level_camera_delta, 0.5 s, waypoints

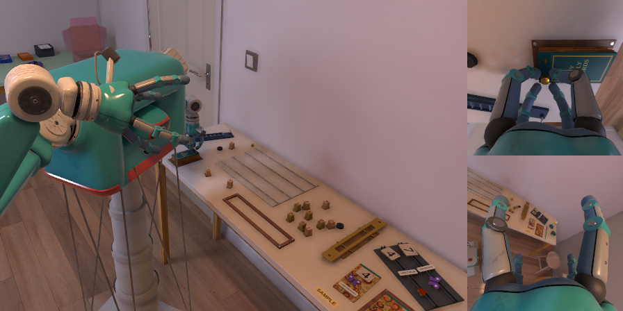R -101 278 609, 82 34 46, 44 15 -89, 126, tips 0 -73 123, 72 0 123, 0 72 123, -72 0 123. L -148 851 1541, 0 100 -1, -15 -1 -99, 23, tips 0 18 123, 18 0 123, 0 -18 123, -18 0 123. Base. Camera 898, 2 50 87, 100 -5 0

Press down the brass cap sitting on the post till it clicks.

R500501500 L500485501500499499500t500499500i500500500m500500500r500500500 B500500500
